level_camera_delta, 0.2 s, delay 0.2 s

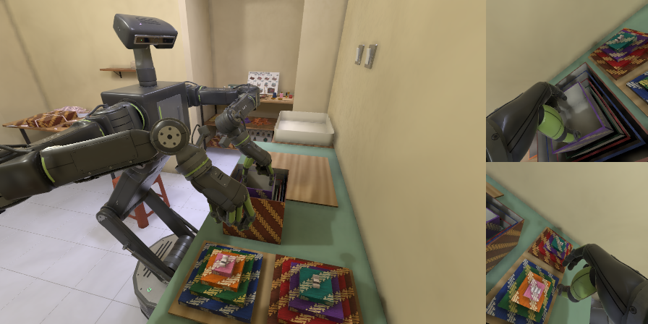R -28 344 366, -1 100 0, 97 1 -25, 38, tips 15 20 124, 24 74 126, 6 73 125, -10 40 66, -22 39 60. L 52 407 624, 0 100 0, -97 0 22, 49, tips 15 -3 125, 15 -90 126, 6 -44 74, -10 -40 66, -21 -38 55. Base. Camera 581, 0 47 88, 100 0 0

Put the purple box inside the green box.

R500500500500500500499t500500500i500500500m500500500r500501500l501500500 L500559499500500500514t500509498i499491499m500500500r500500500l500500500 B500500500
